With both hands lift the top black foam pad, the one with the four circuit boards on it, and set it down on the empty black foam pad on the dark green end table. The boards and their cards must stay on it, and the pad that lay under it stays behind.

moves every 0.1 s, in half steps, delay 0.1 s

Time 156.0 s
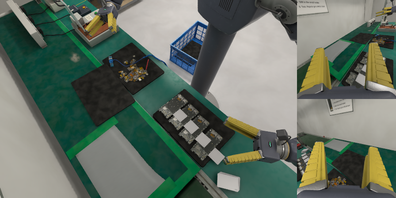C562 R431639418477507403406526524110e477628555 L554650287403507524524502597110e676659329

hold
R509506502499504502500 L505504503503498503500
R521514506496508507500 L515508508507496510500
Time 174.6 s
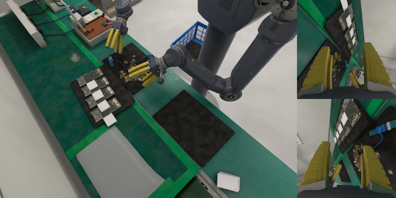C562 R437681430469553421519585549088e464607551 L472681377416553486448415491088e593694363

hold
hold
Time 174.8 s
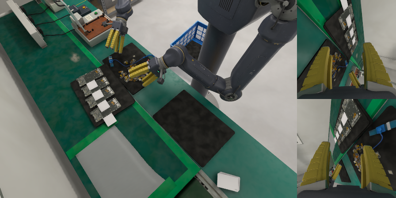C562 R437681430469553421519585549088e464607551 L472681377416553486448415491088e593694363

hold
hold
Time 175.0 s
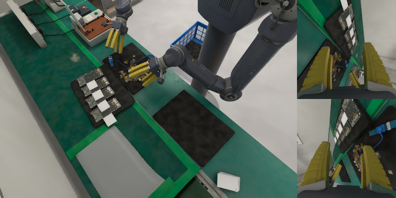C562 R437681430469553421519585549088e464607551 L472681377416553486448415491088e593694363

hold
hold
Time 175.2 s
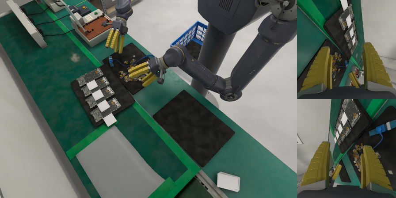C562 R437681430469553421519585549088e464607551 L472681377416553486448415491088e593694363

done
